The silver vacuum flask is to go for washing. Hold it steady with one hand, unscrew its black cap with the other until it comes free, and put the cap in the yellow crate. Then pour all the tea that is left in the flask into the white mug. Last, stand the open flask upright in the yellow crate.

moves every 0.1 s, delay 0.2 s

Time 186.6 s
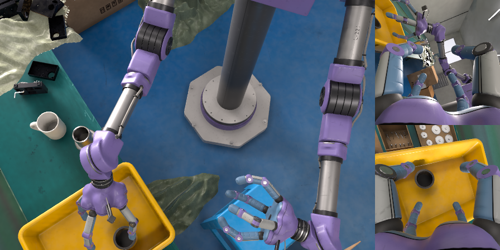C570 R436783267497580440407520531161t500409680i590500680m500590680r410500680 L530748280408488538494410456100t500559679i560500679m500440679r441500679

R465450522489472513500t500496499
R466452527487474512500
R466456533486476511500t500499500
R467462540485479508500
R469468547484482505500
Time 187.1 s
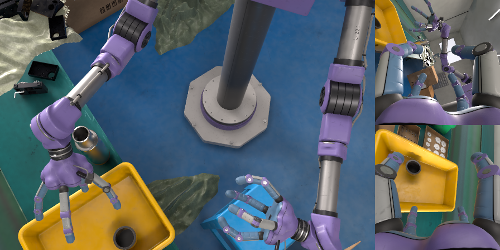C570 R419757277512568428402499482196t500390678i610500679m500610679r390500679 L530748280408488538494410456100t500559679i560500679m500440679r441500679

R472474553484485502500
R475479556486487500500
R479483559488489498500
R481486561489490497500
R484490563490489497500
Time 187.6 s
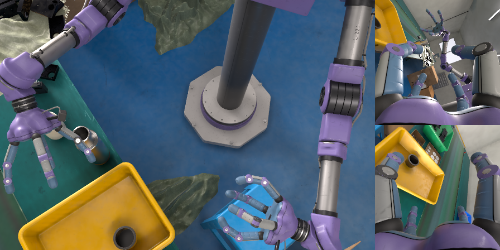C570 R404740302529549418412480457196t500390679i610500679m500610679r390500679 L530748280408488538494410456100t500559679i560500679m500440679r441500679

R487495563491489498500
R493504561492489500500
R498514558492489501500
R504526550492490503500
R509535542492491506500
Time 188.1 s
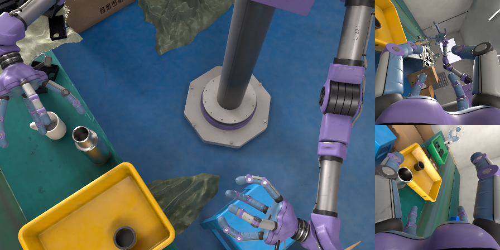C570 R398736334545535418421473445196t500390679i610500679m500610679r390500679 L530748280408488538494410456100t500559679i560500679m500440679r441500679

R513544533491494508500
R516551524489498511500
R518557514489503513500
R519560505489508515500
R519556499490512514500
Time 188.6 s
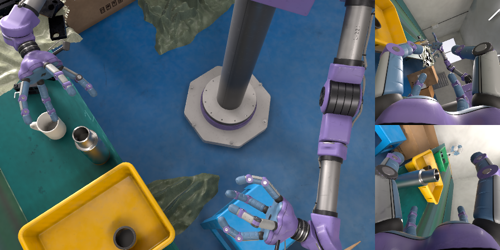C570 R404756354550527418432454443196t500390679i610500679m500610679r390500679 L530748280408488538494410456100t500559679i560500679m500440679r441500679

R517547495492515511500
R513535494495515507500
R508522496498512503500
R504511498499507501500
hold
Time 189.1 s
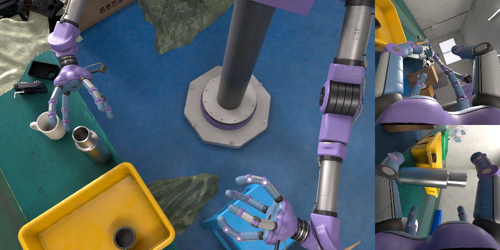C570 R412782354526521406435431467196t500390679i610500679m500610679r390500679 L529748280408488538494410456100t500559679i560500679m500440679r441500679

hold
R500500500501500500500
R500500500
hold
R500500498t500512500i488500500m500487500r512500500
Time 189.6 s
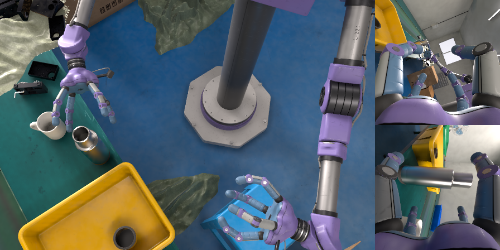C570 R413785353520520404434431471196t500390679i610500679m500610679r390500679 L530748280408488538494410456100t500559679i560500679m500440679r441500679

R501502494
R502504488t500511500i490500500m500489500r510500500
R504506481t500506500i490500500m500489500r510500500
R505507475t500505500i489500500m500488500r511500500
R506509471t500505500i490500500m500488500r510500500
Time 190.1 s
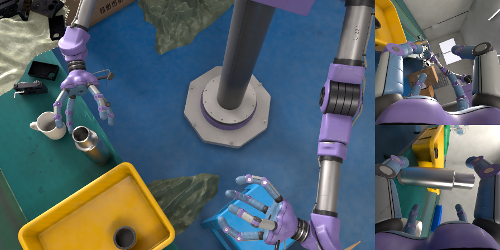C570 R413786350520521404434431471175t500402679i598500679m500596679r402500679 L530748280408488538494410456100t500559679i560500679m500440679r441500679

R507509469t500507500i490500500m500488500r510500500
R507508469t500508500i489500500m500488500r511500500
R506507470t500508500i490500500m500488500r511500500
R506507470t500509500i489500500m500488500r511500500
R506506470t500509500i489500500m500488500r511500500
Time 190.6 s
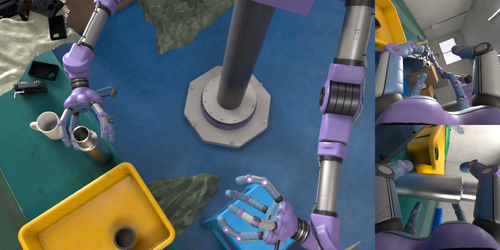C570 R416790335520520404434431471145t500413679i581500679m500578679r419500679 L529748280408488538494410456100t500559679i560500679m500440679r441500679

R505506472t500509500i489500500m500488500r511500500
R504505478t500509500i488500500m500488500r512500500
R503503485t500511500i488500500m500488500r512500500
R502501492t500512500i487500500m500488500r512500500
R501501497t500512500i487500500m500488500r513500500
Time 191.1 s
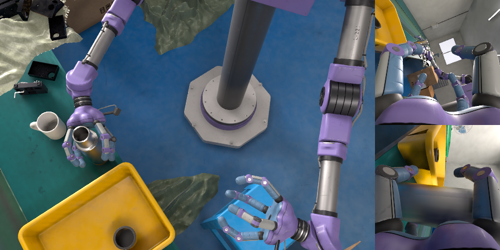C570 R419793320521520404434431471113t500427679i564500679m500559679r436500679 L529748280408488538494410456100t500559679i560500679m500440679r441500679

Rt500512500i487500500m500488500r513500500
Rt500513500i487500500m500487500r513500500
Rt500513500i486500500m500487500r514500500
Rt500513499i486500499m500487499r514500499
Rt500513500i501500499m500494500r514500499
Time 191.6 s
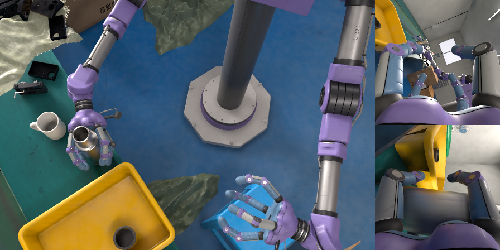C570 R420794318520521404434431471074t500447679i545500680m500541679r455500680 L529748280408488538494410456100t500559679i560500679m500440679r441500679

Rt500512500m500502500r513500499
Rt500509500r505500500
Rt500505498i488501497m501489496r506499497
Rt500515492i469500487m501470486r522498487
Rt500525485i460500479m501459475r536497476
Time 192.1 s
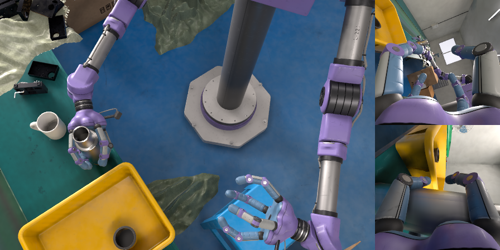C570 R420794318520521404434431471051t500464680i541500679m499534679r471502680 L530748280408488538494410456100t500559679i560500679m500440679r441500679

Rt500527484i469501482m501467478r535497476
Ri482505491m504479488r526494483
Rt500518490i489507497m504483492r525493485
Ri491508498r525492485
Ri489508495r525491484
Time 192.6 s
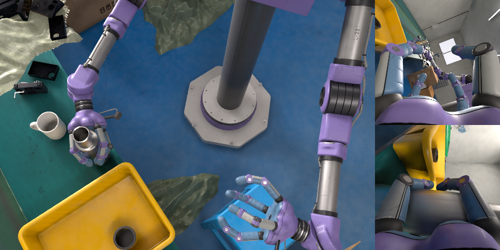C570 R420793318520519404433431472018t500475673i514495666m496512667r484504670 L530748280408488538494410456100t500559679i560500679m500440679r441500679

R500501502t499518490i487509494
R500499502t499519490m505483491r526490484
R499493503501500500500
R499484504500500499500t499519490i488510495m505484492r526489484
R498475506498501497500
